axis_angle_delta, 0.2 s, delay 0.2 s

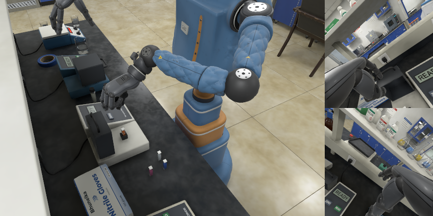R 595 -48 434, 0 0 -100, 100 0 0, 96, tips 17 -13 122, 29 106 124, 6 107 125, -18 107 121. L 573 195 234, 26 2 -97, -96 -10 -26, 13, tips 17 -25 123, 25 -67 125, 6 -43 74, -13 -40 67. Camera 714 810 800, -35 -64 -69, -88 48 0

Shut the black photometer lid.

right position: 0.1 0.0 -0.1; rotation: 0.77 -0.54 -0.35 0.1
left position: 6.0 -0.1 -0.2; rotation: 0.16 -0.61 -0.77 7.3; gripper: 1.4; thumb: 0.0 0.0 0.0; index: 0.0 0.0 0.0; middle: 0.0 0.0 0.0; ring: 0.0 0.0 -0.1
